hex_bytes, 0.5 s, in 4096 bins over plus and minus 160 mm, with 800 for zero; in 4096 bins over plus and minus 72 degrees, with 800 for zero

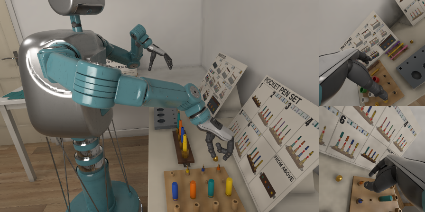R 167 424 544, 0 100 0, 89 0 -46, 10, tips 15 29 124, 16 65 126, 7 43 74. L -14 267 1147, 0 100 0, -100 0 -3, 96, tips 15 12 123, 21 -106 124, 4 -106 125. Base. Camera 492, -3 40 92, 100 7 0

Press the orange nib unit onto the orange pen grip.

80080099B800800800EBA80381C8007F47DB801800800800800800800800800800000800800800800800800800800800800800800
